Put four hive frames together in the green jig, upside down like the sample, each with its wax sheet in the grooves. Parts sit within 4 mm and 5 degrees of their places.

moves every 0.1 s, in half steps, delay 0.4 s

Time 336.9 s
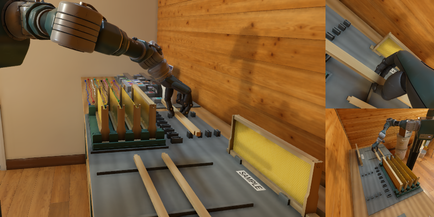C515 R512572507500600500597500526014t515531624i523561625m506561625r490543556l478542551e450504427

R444480596t502524491i499488496m499488495
R440486594
R437494593t502522492i499489496m499489495
R433500590t502521493i498490497m499489496
R432504587t502519494i498491497m499490496
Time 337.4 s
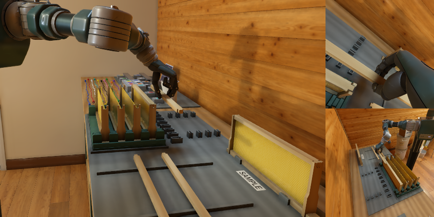C515 R500564532500600500597500526014t515531624i523561625m507560625r490543556l478542551e466505441

R430506587502500501500t502518494
R430508587t501517495i498492497m499491496
R431510585t501516495m499492496e523492625
R429510584i499493498
R436508576t502517495
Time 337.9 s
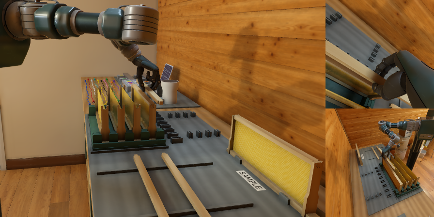C515 R483563556500600499597500526015t515531624i524561625m507561626r490543556l478542551e482502468

R444508562t502519493i499491497m499491496
R461508542t502520493m499490496e494496565
R478512522
R489510509t502521493i498490497
R496506501
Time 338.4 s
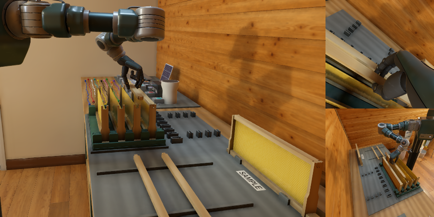C515 R466566578500600499597500526015t515531624i524561625m507561625r490543556l478542551e487501502

hold
Rt502520493
Rt501518494
Rt501517495i499491497m500491496
R498502499501496498500
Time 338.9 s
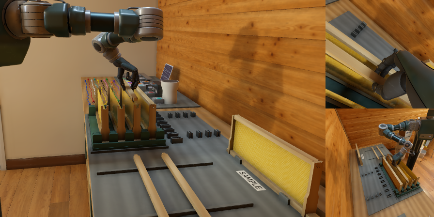C515 R463569583500600500597500526014t515531624i523561625m506561625r490543556l478542551e486501512

R500506500501496496500t501516495
R500512500i499492497m499492497
R498514499501498498500t501515496
R496516499i499493498
R496516499
R496514499m500493497
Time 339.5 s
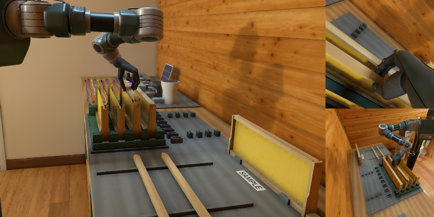C515 R463570583501600500596499528015t515531624i524561625m507561625r490543556l478542551e486501512

R497516497t501514496
Ri499494498m500494498
hold
Ri499496499m500496498
Rt501500500m500498499
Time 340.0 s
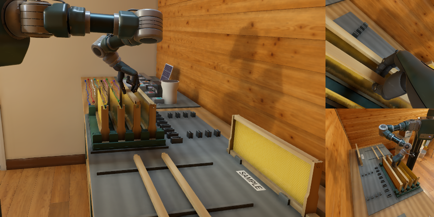C515 R463573583502600501596498529015t515531624i524561625m506560625r490543556l478542551e486503513

Rt500496501i500499500m500499500
Rt500494502i500501500m500501501
R498496499i501503501m500504502r500499502l501499501
Rt500496501i501504501m500505501r500499503l501499502
Rt500497501i501501501m500501501r500499504l501499503
